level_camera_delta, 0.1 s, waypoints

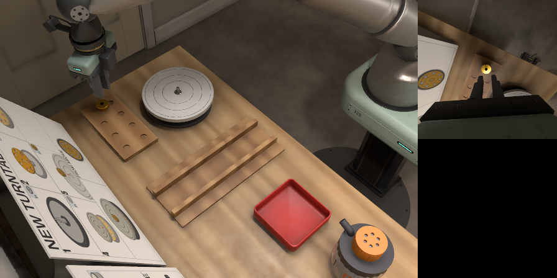R -237 722 690, 0 100 0, 35 0 94, 18. Base. Camera 1622, 0 80 60, 100 0 0

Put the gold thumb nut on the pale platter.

R500501500500500501526
